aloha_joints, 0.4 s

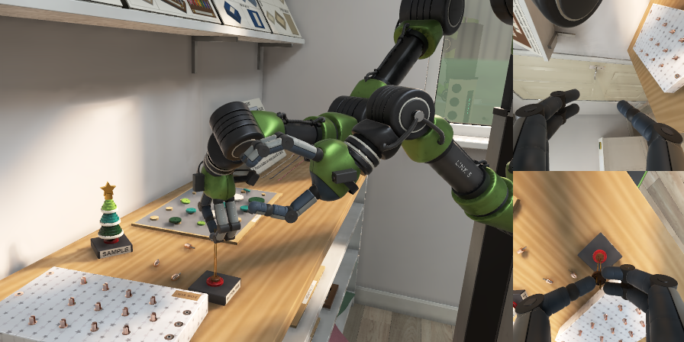R joints -43 43 55 -42 -104 -87, 579 138 919, 1 -3 -100, -51 86 -3, 8, tips 0 -12 128, 12 13 131, -12 13 131. L joints 15 -16 144 0 -85 0, 507 338 1092, 96 26 -13, -13 -3 -99, 53, tips 0 35 145, 12 -35 146, -12 -35 146. Torso joints 641. Base. Camera 512 907 1265, -1 -96 -26, -100 0 4
[0.268, -0.276, 2.509, 0.002, -1.489, -0.004, 0.42, 0.000, 0.035, 0.145, 0.012, -0.035, 0.146, -0.012, -0.035, 0.146, -0.748, 0.743, 0.965, -0.735, -1.818, -1.511, 0.06, 0.000, -0.012, 0.128, 0.012, 0.013, 0.131, -0.012, 0.013, 0.131, 0.641, 0.000, 0.000, 0.000]

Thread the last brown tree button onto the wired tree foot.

[0.268, -0.276, 2.509, 0.002, -1.489, -0.004, 0.42, 0.000, 0.036, 0.145, 0.012, -0.034, 0.146, -0.012, -0.034, 0.146, -0.750, 0.751, 0.803, -0.722, -1.701, -1.403, 0.00, 0.000, -0.008, 0.126, 0.012, 0.009, 0.129, -0.012, 0.009, 0.129, 0.641, 0.000, 0.000, 0.000]
